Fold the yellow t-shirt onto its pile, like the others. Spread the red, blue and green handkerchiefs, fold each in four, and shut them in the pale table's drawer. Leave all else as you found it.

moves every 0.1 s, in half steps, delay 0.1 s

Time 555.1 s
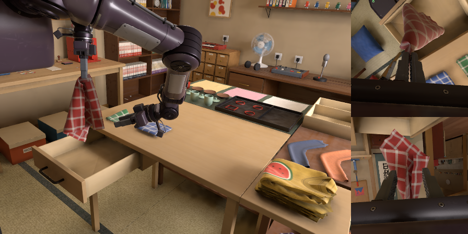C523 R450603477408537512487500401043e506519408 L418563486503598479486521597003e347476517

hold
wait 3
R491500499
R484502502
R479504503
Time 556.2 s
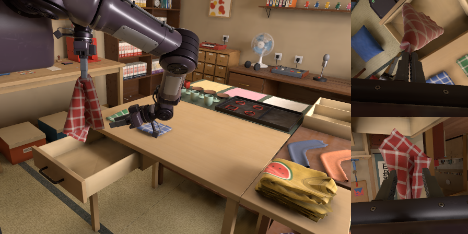C523 R444605479408536512487500401043e504522409 L418563486503598479486521597003e347476517

R472508506
R471508505
R472508503
R472506503
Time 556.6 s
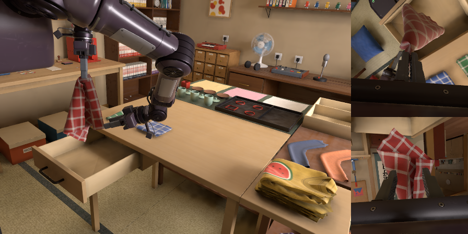C523 R438607480408536512487500401043e502525411 L418563486503598479486521597003e347476517

R473506504
R476506504
R476506504502502501488
R479506503
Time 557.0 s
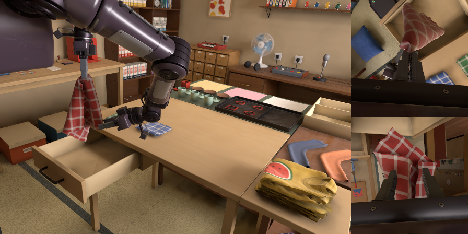C523 R432609481408536513487500401043e499527412 L418563486503598479486521597003e347476517

R484504502500500500500
R491502499
R497500498
hold
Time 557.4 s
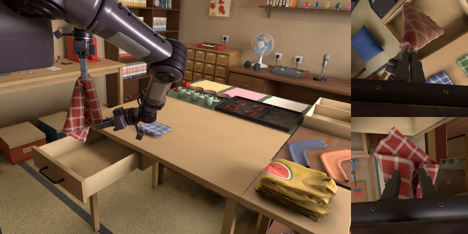C523 R429610482408536513486500401031e498528413 L418563486503598479486521597003e347476517

R499498497500500500488
R499498497
hold
hold
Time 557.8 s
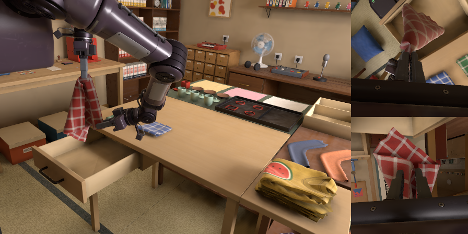C523 R429610482408536513486500401019e498528413 L418563486503598479486521597003e347476517

R499498497500500500481
hold
hold
hold
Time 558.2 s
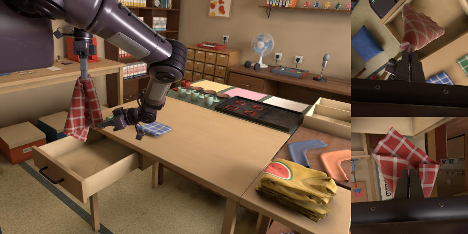C523 R429610482408536513486500401002e498528413 L418563486503598479486521597003e347476517

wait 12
R505500496502498497500 L499498497501502498500
R512502496505496492500 L499500497501504498500
R515498495507494490500 L499500497503506499500
R516492494507494490500 L499500497504506498500
R518490495508494488500 L501498498502506497500
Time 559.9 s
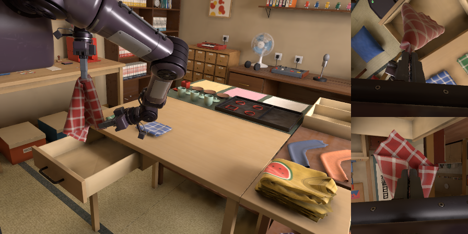C523 R432610482409541511490505401002e500525414 L418564486503598481489519598003e347476517

R519490496508492488500e510470511 L498498499501506498500
R519490496508492488500 L498498499503506499500
R520488499508492488500 L499500497504506498500e503492499
R522486500507492485500 L499500497502506497500
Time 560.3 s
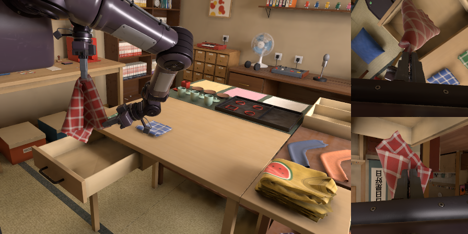C523 R436608481413548509496511401002e503518415 L418564486504598482494518598003e346475517

R521484501509492487500 L499498497502506497500
R521486501509492487500 L499498497502508497500
R522484503510492485500 L499500497504508498500
R524482506510490485500 L499500497504508498500
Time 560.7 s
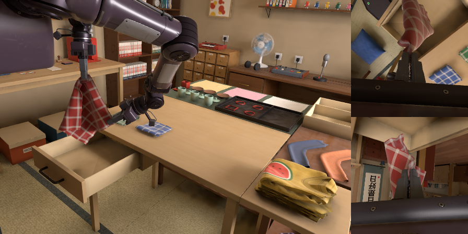C523 R441605482418557507503518402002e505511416 L418564486505599484500516599003e346475516

R522482507510490485500 L499498497502508497500
R521480509509490482500 L498498499503508495500
R522480510509490482500 L498500499505508496500
R520480513511490483500 L498500496504508498500
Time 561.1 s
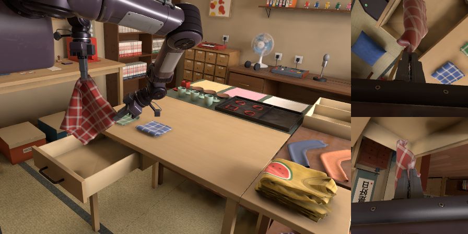C523 R447601484425566506513524404002e506504418 L418564486507599486506514599003e345475516

R521478516511490483500 L499500497504508498500
R521478519511490483500 L499500497504508498500
R519478519511490483500 L499500497502510497500
R516476520511490483500 L499498497503510495500
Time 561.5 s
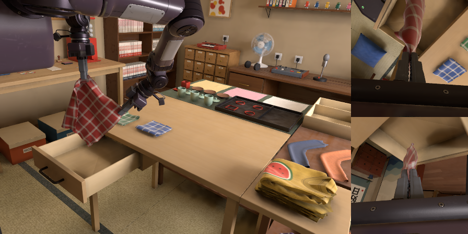C523 R451597489434575507524529407002e505497420 L418564486508599488513511599003e345475516

R516474523511490483500 L499498497505508496500
R514474523509490482500 L499500497504508498500
R512474525510490480500 L499500497502510497500
R509474527512490482500e483464522 L499500497502510497500
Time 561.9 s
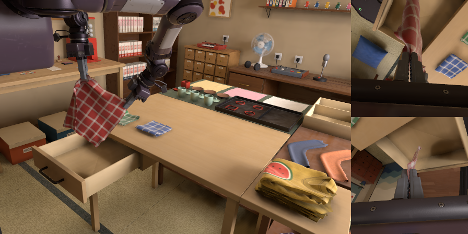C523 R455591494444582508535532412002e503489424 L418564486510599490520508598003e344475516

R506474528511490483500 L499498497505508496500
R505472529511490483500 L499498497505508496500
R503472528511490483500 L499500497504508498500
R500472529511490483500 L499500497502508497500
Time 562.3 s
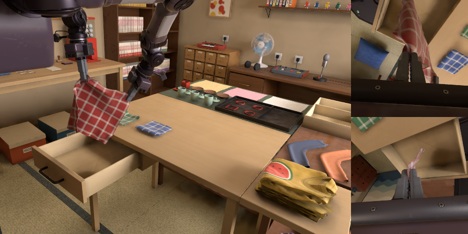C523 R456585501455588511546534418002e499482428 L418564486512599492527504596003e344474516

R499472528511492483500 L499500497502508497500
R494472527510492485500 L499498497504508498500
R493472526510490485500 L499498497504508498500
R493474526510490485500 L499498497504508498500
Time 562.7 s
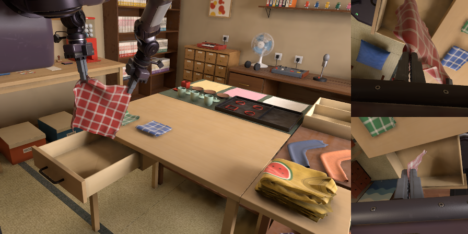C523 R456580508465592516556534424002e494476431 L418564486514599493533502594003e343474516

R491474525510492485500 L499500497502508497500
R487474523510492485500 L501500496502508497500
R486474522510492485500 L501500496504508498500
R487476520509492487500 L501498496504506498500
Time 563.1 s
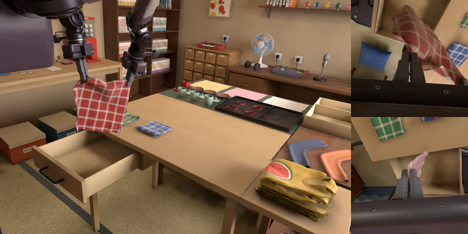C523 R453574514474595520565532431002e489471434 L418565486516599494538499592003e342475516

R487476520508492488500 L501498496502506497500
R485476516508492488500 L502498497502506497500
R485478516508494488500 L501500498504506498500
R486480515508494488500 L499500497504506498500
